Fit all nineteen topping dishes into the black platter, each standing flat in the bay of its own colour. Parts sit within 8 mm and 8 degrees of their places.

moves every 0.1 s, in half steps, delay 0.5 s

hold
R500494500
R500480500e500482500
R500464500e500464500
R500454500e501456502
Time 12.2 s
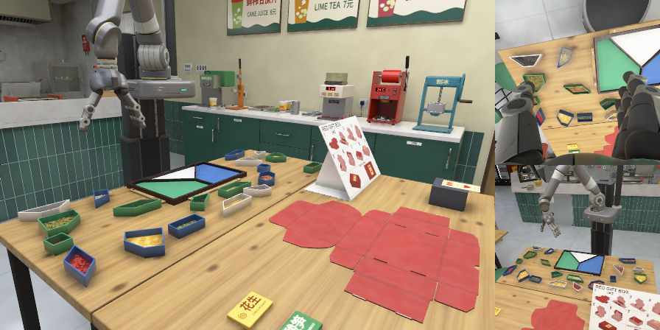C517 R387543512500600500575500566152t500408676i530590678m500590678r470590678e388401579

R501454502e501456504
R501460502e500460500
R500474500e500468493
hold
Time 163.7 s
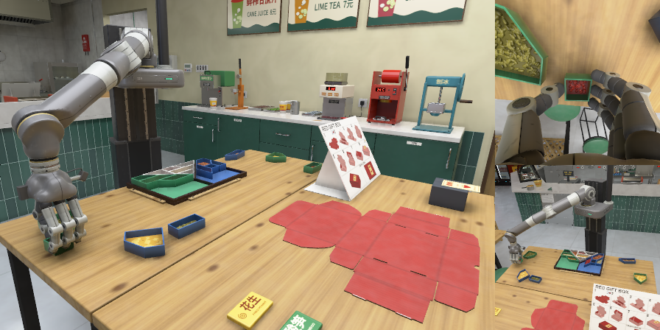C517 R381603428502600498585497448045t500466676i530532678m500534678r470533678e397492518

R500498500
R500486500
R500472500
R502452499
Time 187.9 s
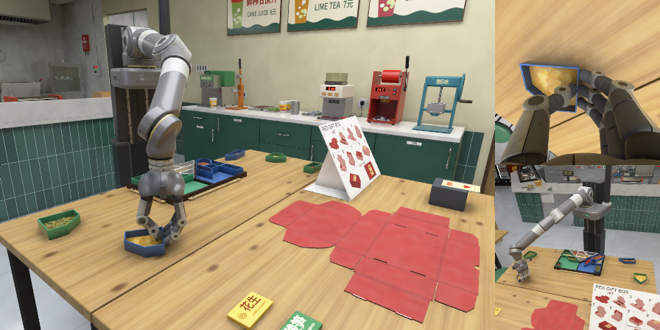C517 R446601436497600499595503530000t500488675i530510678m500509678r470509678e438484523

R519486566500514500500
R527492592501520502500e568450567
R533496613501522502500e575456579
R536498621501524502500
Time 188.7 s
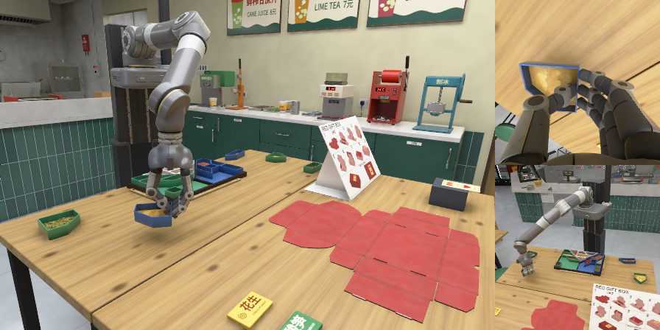C517 R452588454497600499598503517000t500488675i530509678m500509678r470509678e458464540

R534500622502524503500e538480594
R533500620503524500500e532480596
R533500620503524500500
R536500621501524502500
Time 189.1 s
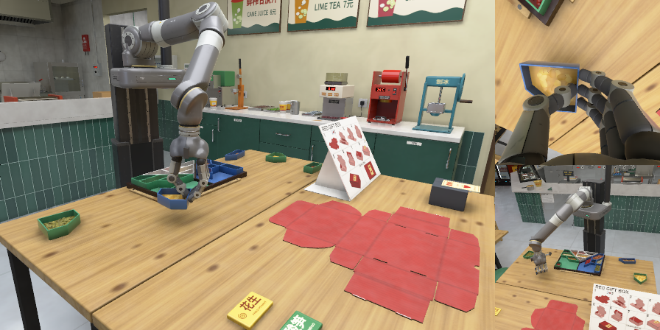C517 R459588481497600499600503498000t500488675i530509678m500509678r470509678e470454559

R536500621501526502500
R533500620501526502500e510488603
R533500620501524502500e505492606
R534502622501524502500e498494604
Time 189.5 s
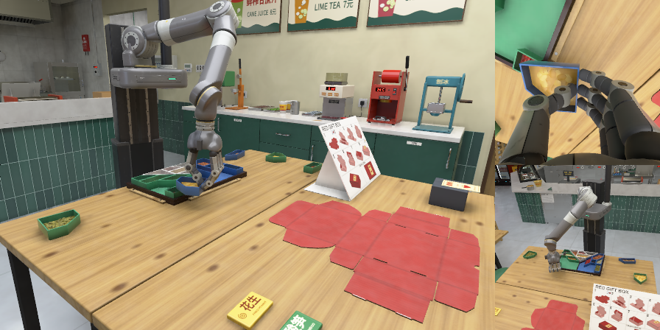C517 R467588508497600500598503480000t500488675i530509678m500509678r470509678e477449580

R533502618503524500500e493496600
R529504606502520499500e489496588
R525506589500518500500
R519510566501514502500
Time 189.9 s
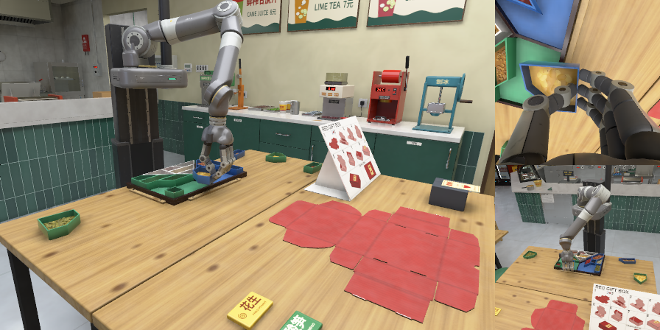C517 R474588534496600501592504461000t500488675i530509678m500509678r470509678e479446603

R512510543503508500500
R506506521503504500500
R502502506
R500500500
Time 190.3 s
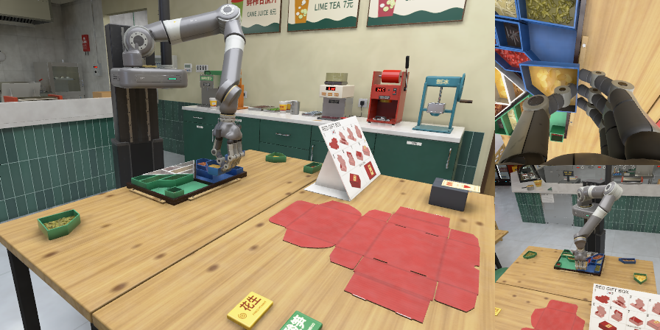C517 R481589559497600501584504446000t500488675i530509678m500509678r470509678e477445624

hold
hold
R500500500
R502502499500498497500
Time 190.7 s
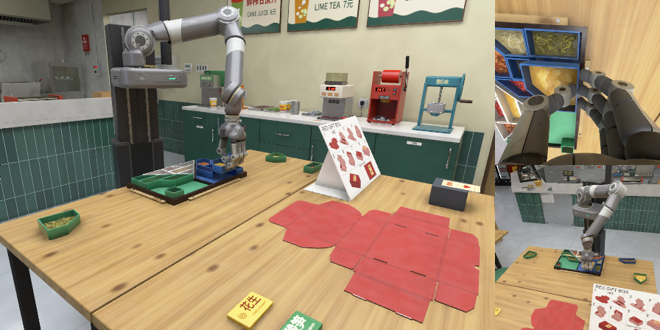C517 R484591567496600502581505441000t500488675i530509678m500509678r470509678e476446628

R502508499
R500514500
R498518504
R495520506
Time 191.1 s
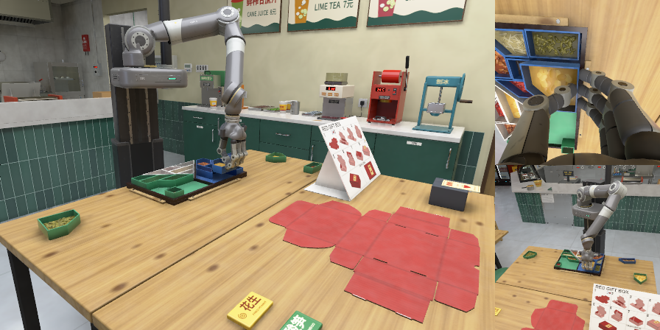C517 R484591567496600503581505441000t500488675i530509678m500509678r470509678e477446627

R494522505
R498520501
R500516500
R500510500
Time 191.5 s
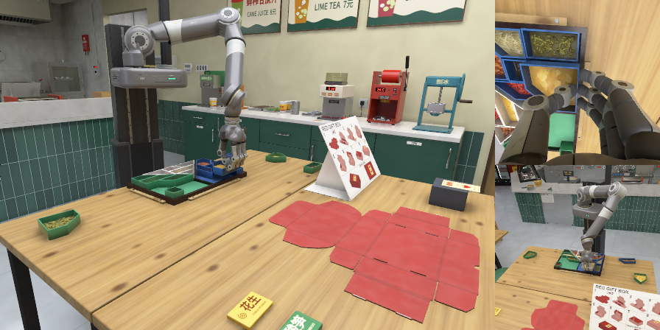C517 R484594567497600503581504442000t500488675i530509678m500509678r470509678e477447626

R500508500e501512504
R500506500
R500504500
hold
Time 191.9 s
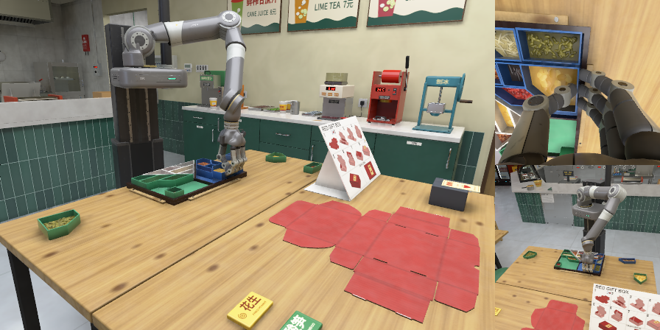C517 R483599568497600503581504442000t500488675i530509678m500509678r470509678e478451626

hold
Rt500512495i500494498m500493497r500494498
Rt500504498i500498499m500498499r500498499
Rt500499500i500501500m500501500r500501500
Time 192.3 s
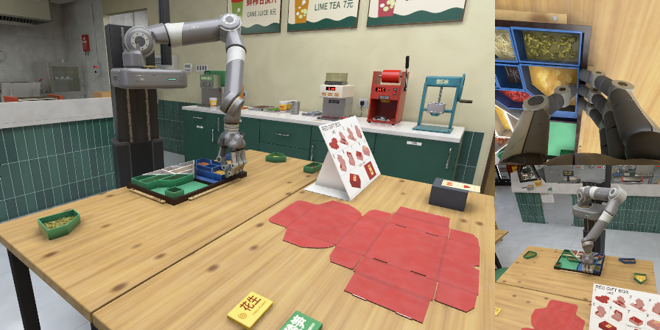C517 R484600568498600503581504442000t500488675i530509678m500509678r470509678e478453626

Rt500498500i500502500m500502500r500502500
Rt500497500i500503500m500503500r500503500
Rt500496500i500504500m500504500r500504500
Rt500495500i500505500m500506500r500506500
hold
Rt500498500m500503500
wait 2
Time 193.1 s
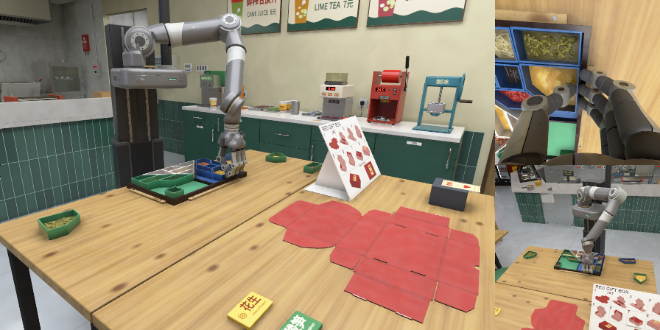C517 R483600568497600503581504442004t500485676i530512678m500512678r470512678e478453626

hold
R498492501
R498484501
R500472500
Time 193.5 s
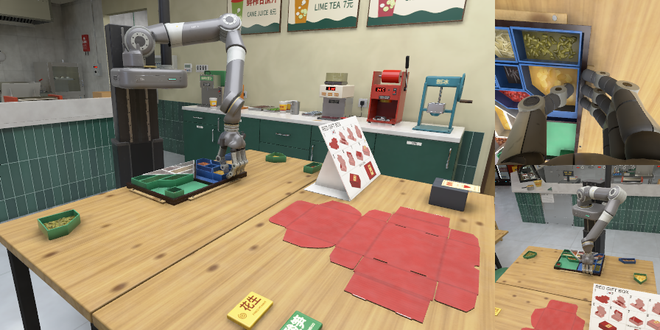C517 R483600568497600503581504442013t500481676i530517678m500517678r470517678e478453626

R500466500t500498500i500502500m500502500r500502500
R500468510
R502474526m500501500r500501500
R504478549499498498500
R508480574499496498500e473476563
R510486603499494498500e461478587
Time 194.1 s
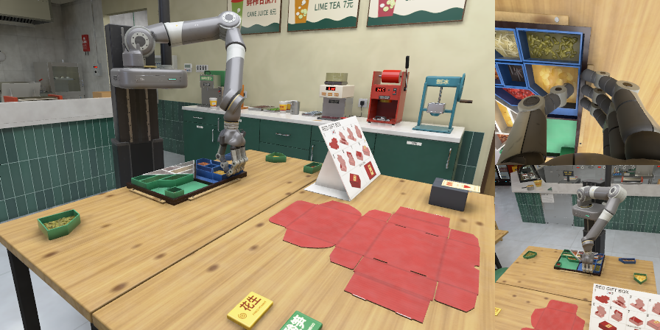C517 R483596568498600503581503442013t500481676i530517678m500517678r470517678e477448627

R514496625499492498500
R513500633497492500500
R514500632498492497500
R513500633498492497500
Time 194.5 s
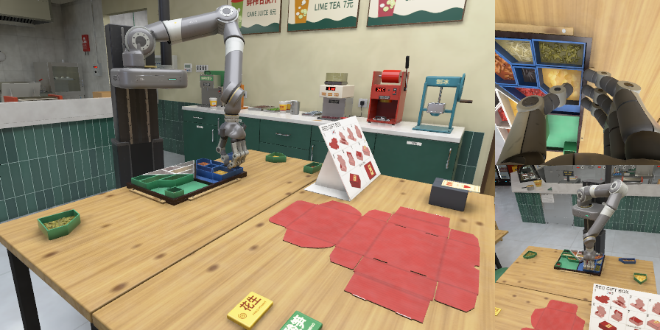C517 R484590576499600502582503442016t500479676i530518678m500519678r470519678e473442636

R511502632499492498500e456470541
R514500632499494498500e473458508
R517500630499494496500e478464504
R514502632499492496500e475482516
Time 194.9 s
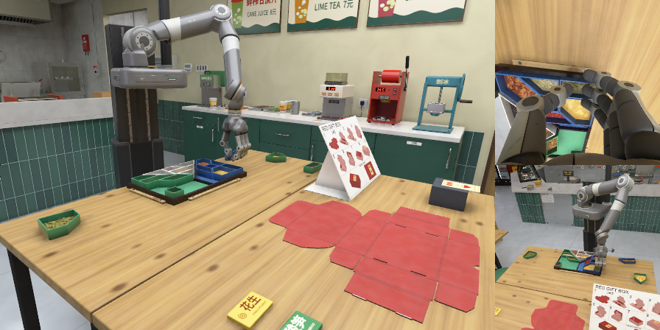C517 R487589603500600501585501447016t500479676i530518678m500519678r470519678e461438655

R513504633499492498500e472498529
R512510619499494498500e475512534
R511516597500494497500e481520532
R509520571500496497500e494522519
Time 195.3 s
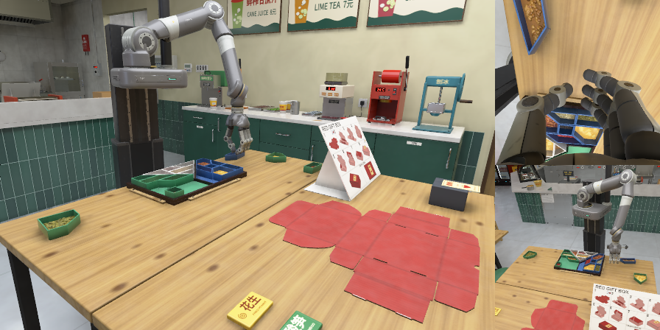C517 R490589628501600499587499451016t500479676i530518678m500519678r470519678e455433661

R504522549e502520509
R502514523e504512502
R500504507e503502498
Re503500498
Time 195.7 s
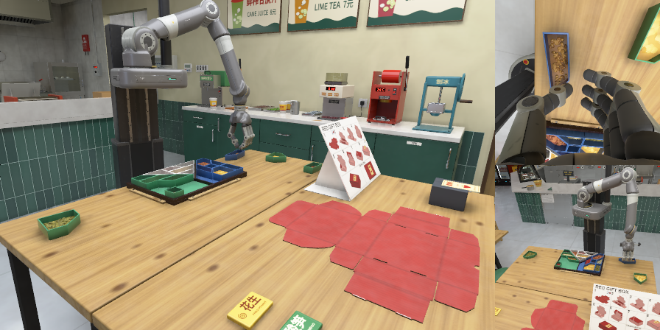C517 R493591659503600498590496457016t500479676i530518678m500519678r470519678e447434669

hold
hold
hold
R499510498500498500500
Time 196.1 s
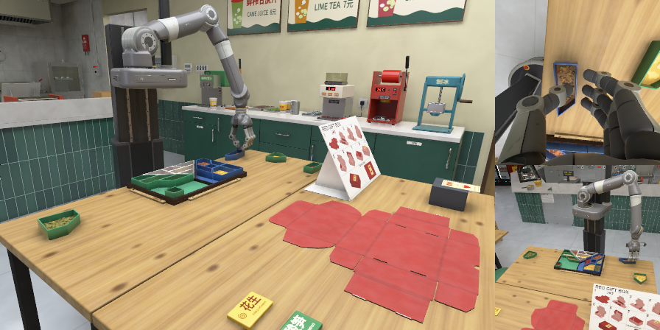C517 R494595668504600498591495458016t500479676i530518678m500519678r470519678e447437671

R499520498
R499526498
R500528500
R500524500
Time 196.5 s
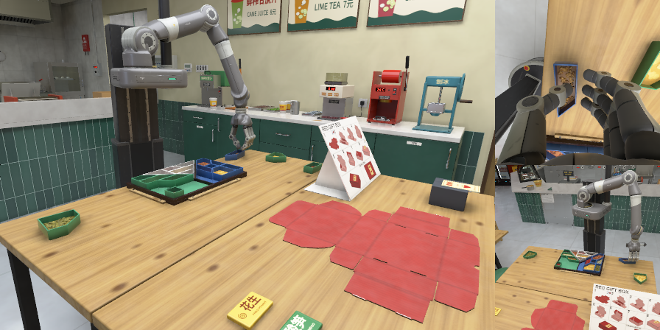C517 R494595668504600498591495458016t500479676i530518678m500519678r470519678e447437671

R500516500
R500508500
hold
hold
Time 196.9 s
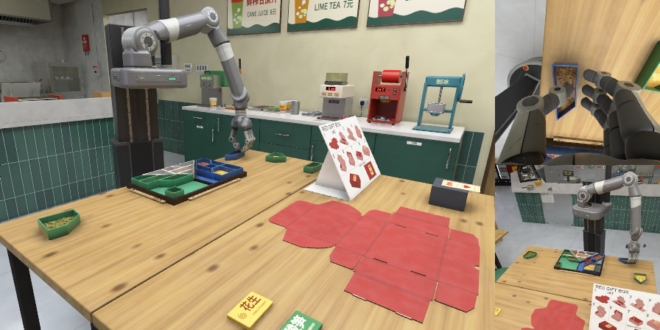C517 R494599668504600498591495459016t500479676i530518678m500519678r470519678e450441671

Rt500504500i500496500m500496500r500496500
Ri500495500m500495500r500495500
Rt500505500i500495500m500495500r500495500
Rt500505500i500495500m500495500r500495500
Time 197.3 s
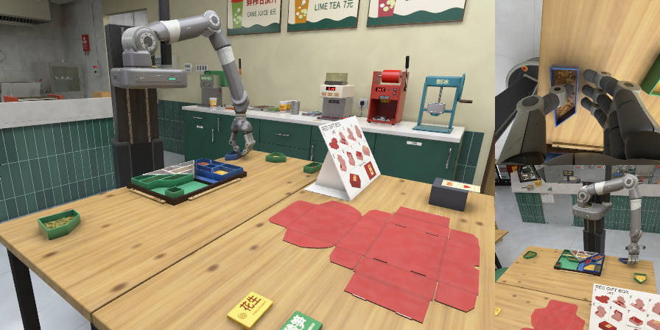C517 R494602668504600498591495459016t500479676i530518678m500519678r470519678e451443670

Rt500505500i500495500m500495500r500495500
Rt500505500i500495500m500495500r500495500
Rt500505500i500495500m500495500r500495500
Rt500503499i500498499m500498499r500498499
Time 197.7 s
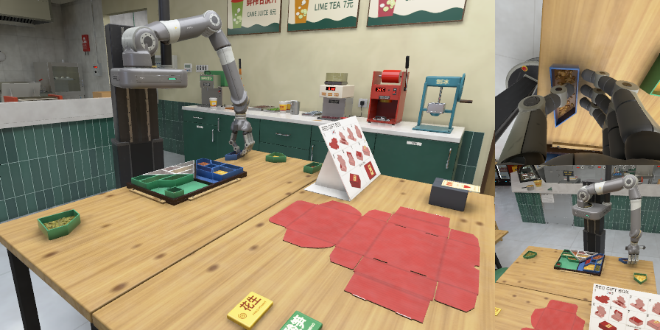C517 R494603668504600498591495459008t500483676i530514678m500514678r470514678e451443670

R500500500t500509495i500496497m500496497r500495497
Rt500515492i500493496m500493496r500492496
Rt500516492i500492496m500492496r500492496
R500496500i500491497m500491497r500492497
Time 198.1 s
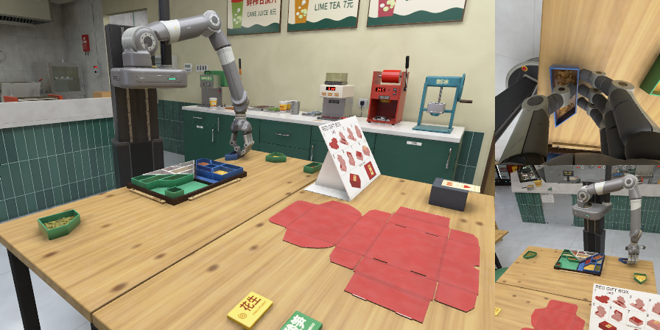C517 R494602668504600498591495459000t500487676i530510679m500510679r470510679e451443670

R500486500
R500472500
R500452500
R498438497e483446488
R494452489500504500500e492456483
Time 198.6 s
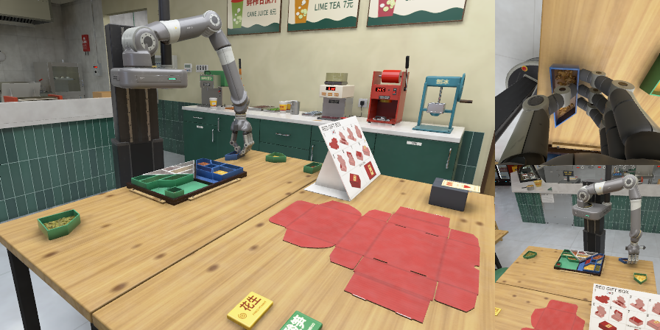C517 R494603668504600498591495459000t500488675i530510678m500509678r470509678e451443670

R492474476500510500500e499474486
R488486457498520501500e507480480
R482488436498530501500e514478469
R473492408500540500500e529474448
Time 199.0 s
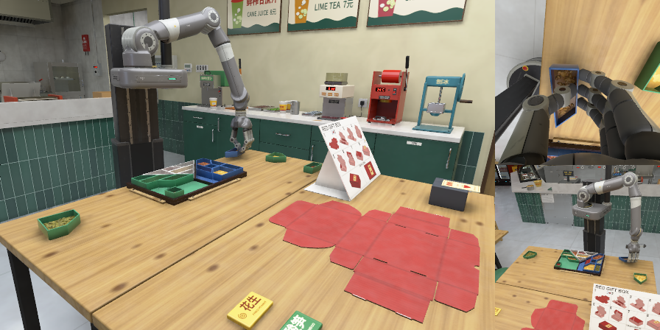C517 R494595668505600498591495459000t500488675i530509678m500509678r470509678e448435669

R467496390500548500500e543474428
R467498387501548502500e548476414
R467500390501548502500
R468500401500544503500
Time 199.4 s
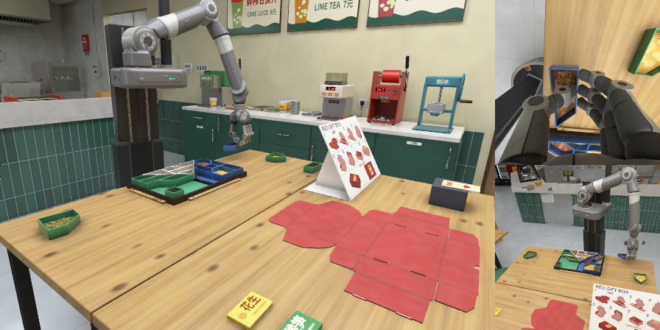C517 R492589661504600497586495449000t500488675i530509678m500509678r470509678e449429664

R471500412498538501500
R473500418500536500500
R475500414500538500500
R475500411501538502500e519496376
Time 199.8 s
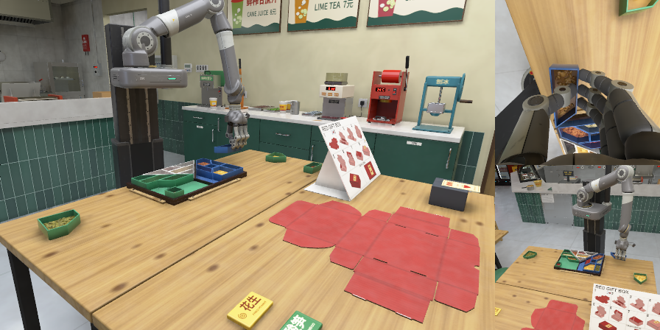C517 R485588637503600496563495422000t500488675i530509678m500509678r470509678e460423644

R473498410501538502500e509498388
R468498401500544500500e500498387
R467500390500548500500e491500379
R465500384500550500500e481502374
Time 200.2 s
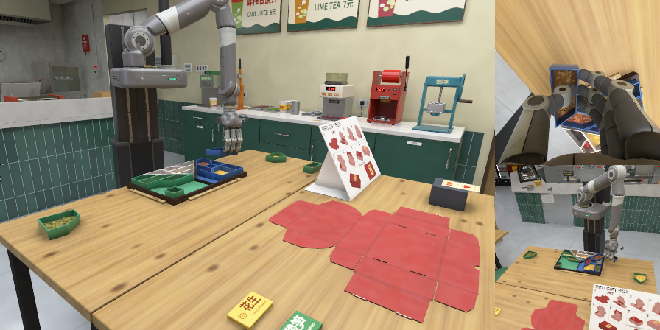C517 R479588618502600495536495407000t500488675i530509678m500509678r470509678e467421619

R463500380500552500500e471500379
R464500382502552499500e465502394
R465502386500552500500e462504406
R470504397500546500500e465504424
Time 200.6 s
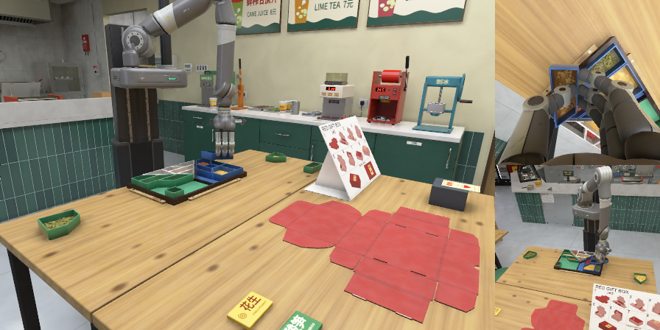C517 R473588597500600495505495400000t500488675i530509678m500509678r470509678e468420592

R474506412500538500500
R480508437500526500500
R487508460500518500500
R494506479
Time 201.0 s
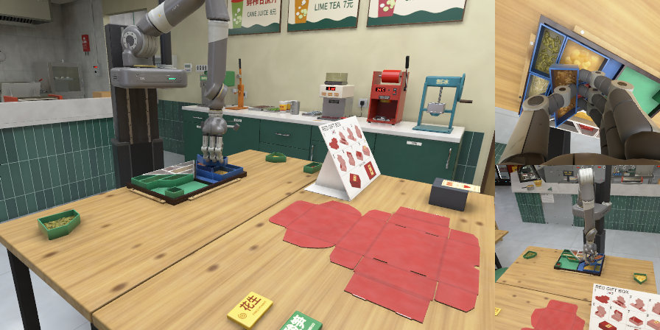C517 R465588571499600496466496406000t500488675i530509678m500509678r470509678e460421568

hold
hold
hold
R500498500
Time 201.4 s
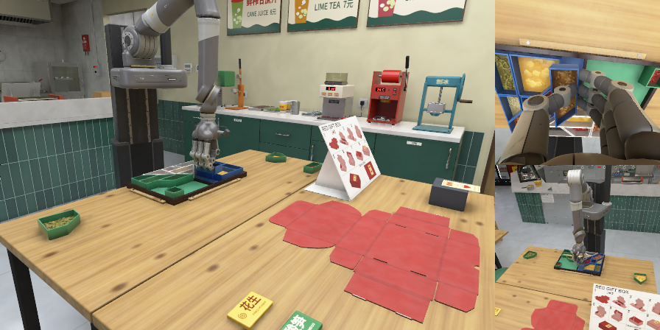C517 R460590554498600497443496418000t500488675i530509678m500509678r470509678e455422558

hold
hold
R500500500500502500500r500491496
R500502500
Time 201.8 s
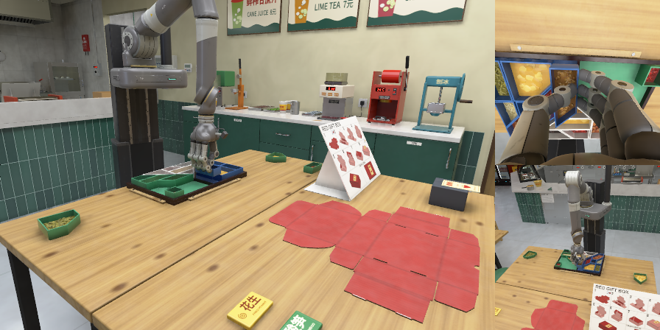C517 R460591552498600496441496419000t500488675i530509678m500509678r470509678e455423557

R499504498500502500500
R499510498
R500514500
R502518503
R504520505
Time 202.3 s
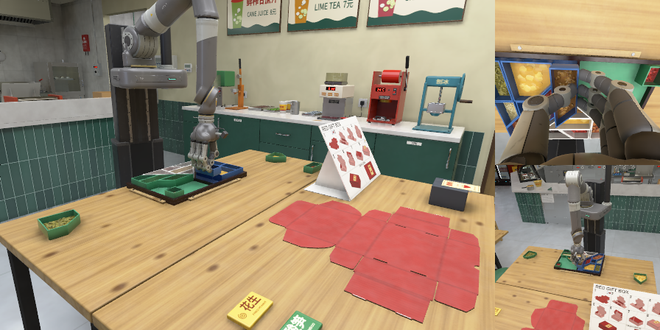C517 R460591552498600496441496420000t500488675i530509678m500509678r470509678e455423557

R502520503
R501520502
R500516500
R500512500
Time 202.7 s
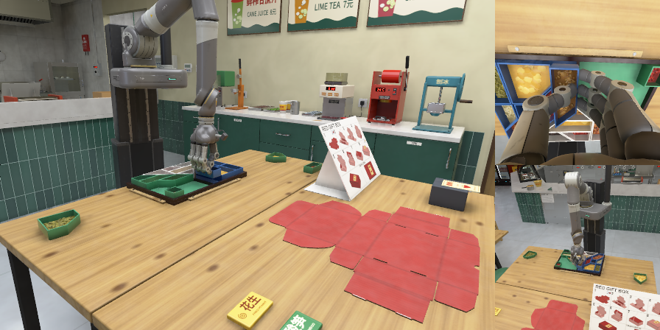C517 R460593552498600496440496420000t500488675i530509678m500509678r470509678e456426555

R500508500
R500506500
R500504500
hold
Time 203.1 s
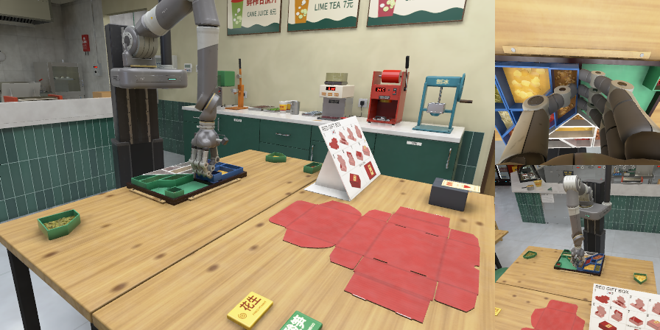C517 R460598553498600496440496420000t500488675i530509678m500509678r470509678e457430552

hold
Rt500511495i500494497m500494497r500493497
Rt500504498i500498499m500498499r500498499
Rt500499500i500501500m500501500r500501500
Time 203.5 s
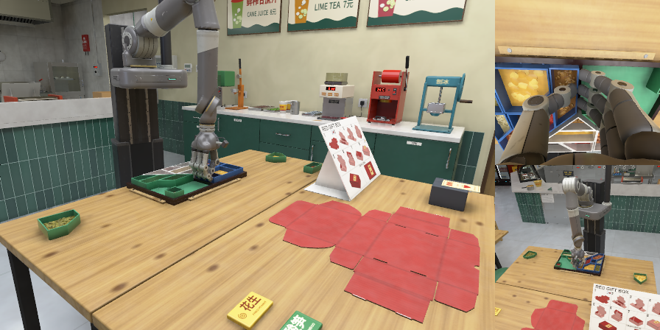C517 R460600553498600496440496420000t500488675i530509678m500509678r470509678e457432551

Rt500498500i500502500m500502500r500502500
Rt500497500i500503500m500503500r500503500
Rt500496500i500504500m500504500r500504500
Rt500495500i500506500m500505500r500505500
Rt500497500
